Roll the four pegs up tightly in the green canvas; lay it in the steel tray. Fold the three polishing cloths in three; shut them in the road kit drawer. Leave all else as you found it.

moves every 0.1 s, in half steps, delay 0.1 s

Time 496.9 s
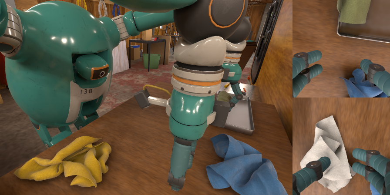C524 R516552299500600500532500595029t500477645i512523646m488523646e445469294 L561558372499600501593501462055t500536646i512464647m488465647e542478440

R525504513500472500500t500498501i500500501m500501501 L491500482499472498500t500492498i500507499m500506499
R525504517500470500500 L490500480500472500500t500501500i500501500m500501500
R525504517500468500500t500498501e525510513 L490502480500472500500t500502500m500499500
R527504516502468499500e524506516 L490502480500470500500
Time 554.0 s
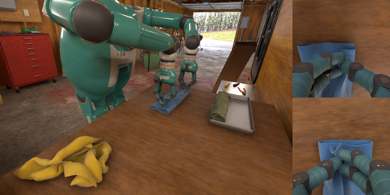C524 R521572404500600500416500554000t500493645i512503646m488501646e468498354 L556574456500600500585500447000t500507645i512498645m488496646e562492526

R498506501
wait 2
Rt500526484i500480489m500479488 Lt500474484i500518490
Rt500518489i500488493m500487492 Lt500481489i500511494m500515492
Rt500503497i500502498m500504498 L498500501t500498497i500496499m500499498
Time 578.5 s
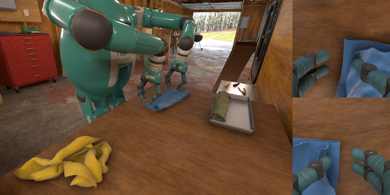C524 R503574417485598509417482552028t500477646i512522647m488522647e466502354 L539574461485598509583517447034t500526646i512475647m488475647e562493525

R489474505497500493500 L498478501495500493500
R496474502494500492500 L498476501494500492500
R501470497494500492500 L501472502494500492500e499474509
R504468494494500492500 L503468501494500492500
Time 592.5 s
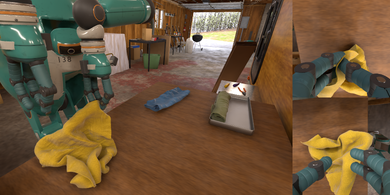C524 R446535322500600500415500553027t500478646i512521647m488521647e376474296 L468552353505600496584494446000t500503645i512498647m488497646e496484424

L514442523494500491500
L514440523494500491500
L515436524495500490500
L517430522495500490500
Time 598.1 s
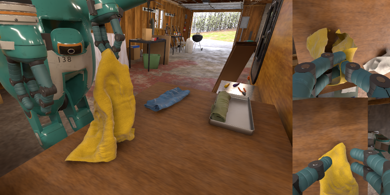C524 R446535322500600500415500553027t500478646i512521647m488521647e376474296 L476518365523596485581473449000t500502644i512498647m488497646e502463437

hold
hold
hold
hold
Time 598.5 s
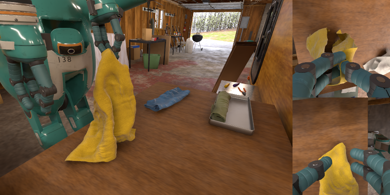C524 R446535322500600500415500553027t500478646i512521647m488521647e376474296 L476518365523596485581473449000t500502644i512498647m488497646e502463437

hold
hold
hold
hold
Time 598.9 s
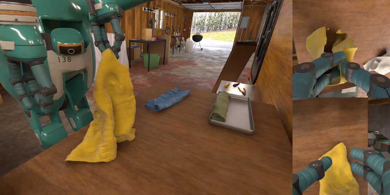C524 R446535322500600500415500553027t500478646i512521647m488521647e376474296 L476518365523596485581473449000t500502644i512498647m488497646e502463437

hold
hold
hold
hold
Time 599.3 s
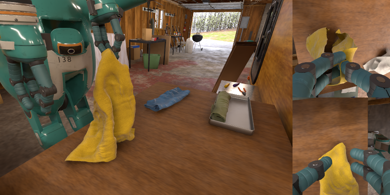C524 R446535322500600500415500553027t500478646i512521647m488521647e376474296 L476518365523596485581473449000t500502644i512498647m488497646e502463437

hold
hold
L499488502497494501500
L497474501496488502500
L494464501492484505500
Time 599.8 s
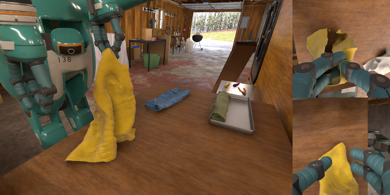C524 R446535322500600500415500553027t500478646i512521647m488521647e376474296 L476517365523596485582472450000t500502644i512498647m488497646e502462438

L494458501491480506500
L495452504490476508500
L495450504488474507500
L493450503488474507500
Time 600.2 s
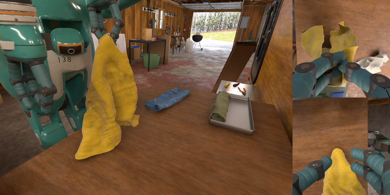C524 R446535322500600500415500553027t500478646i512521647m488521647e376474296 L475508366521596482590473465000t500502644i512498647m488497646e502458439

L494454501488474507500
L494462501489474510500
L497468501490476508500
L497470501490476508500
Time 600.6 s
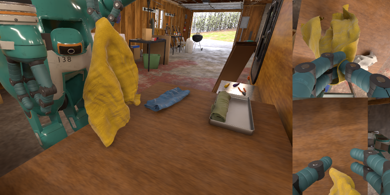C524 R446535322500600500415500553027t500478646i512521647m488521647e376474296 L474498366520595478596476486000t500502644i512498647m488498646e501454442

L496470502491476511500
L496472502490474512500
L496472502488472511500
L496472502488472511500
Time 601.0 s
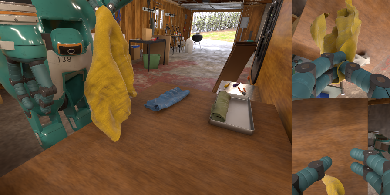C524 R446535322500600500415500553027t500478646i512521647m488521647e376474296 L473492366517595474598483506000t500502644i512498647m488498646e501451444

L496474502490474512500
L499476502491474511500
L499478502491474511500
L496480502491476511500
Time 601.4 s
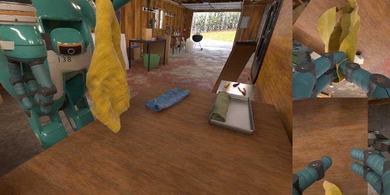C524 R446535322500600500415500553027t500478646i512521647m488521647e376474296 L472486367515594470596493527000t500502644i512499647m488499646e501449446

L496482502492478509500
L499484502491482506500
L499486502493484507500
L498490499494488506500
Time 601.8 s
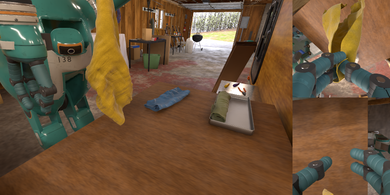C524 R446535322500600500415500553027t500478646i512521647m488521647e376474296 L472482367514593466591501542000t500502644i512499647m488499646e501447448

L498494499495490504500
hold
hold
hold
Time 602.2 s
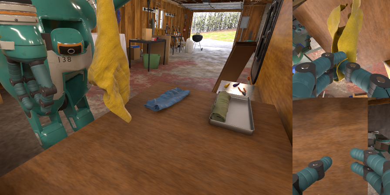C524 R446535322500600500415500553027t500478646i512521647m488521647e376474296 L472481367514592464587506549000t500502644i512499647m488499646e501447449

hold
L502500501
hold
hold
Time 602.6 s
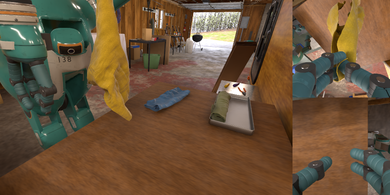C524 R446535322500600500415500553027t500478646i512521647m488521647e376474296 L472481367514592464587506549000t500502644i512499647m488499646e501447449

hold
hold
hold
hold
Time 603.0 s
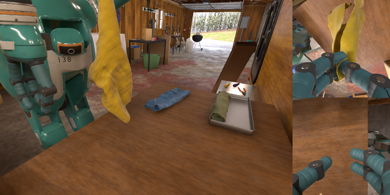C524 R446535322500600500415500553027t500478646i512521647m488521647e376474296 L472481367514592464587506549000t500502644i512499647m488499646e501447449

hold
hold
hold
hold
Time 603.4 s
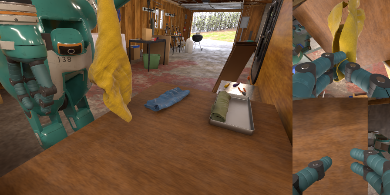C524 R446535322500600500415500553027t500478646i512521647m488521647e376474296 L472481367514592464587506549000t500502644i512499647m488499646e501447449

hold
hold
hold
hold
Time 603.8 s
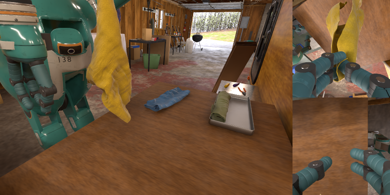C524 R446535322500600500415500553027t500478646i512521647m488521647e376474296 L472481367514592464587506549000t500502644i512499647m488499646e501447449

hold
hold
hold
hold
